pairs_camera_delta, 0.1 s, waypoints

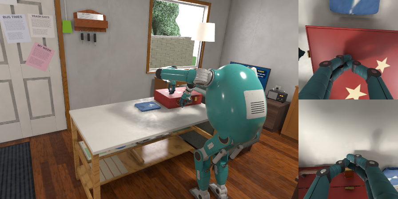R 301 55 1724, -22 77 60, -88 11 -46, 0, tips 0 -4 144, 12 4 146, -12 4 146. L 211 -63 1844, -5 94 35, -47 -33 82, 0, tips 0 4 143, 12 -1 145, -12 0 145. Base. Camera 684, 6 -94 -34

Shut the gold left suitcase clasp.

R: position x=-2 y=+7 z=+4 rotation rx=-0.1 ry=+0.2 rz=-0.2 thumb thumb_x=+0 thumb_y=+2 thumb_z=-1 index index_x=+0 index_y=-1 index_z=+0 middle middle_x=+0 middle_y=-2 middle_z=-1 | L: position x=+0 y=+5 z=+1 rotation rx=+0.0 ry=+0.0 rz=+0.1 thumb thumb_x=+0 thumb_y=-12 thumb_z=-6 index index_x=+0 index_y=+8 index_z=-4 middle middle_x=+0 middle_y=+9 middle_z=-4 | base forward=+0 left=+0 turn_left=+0.0
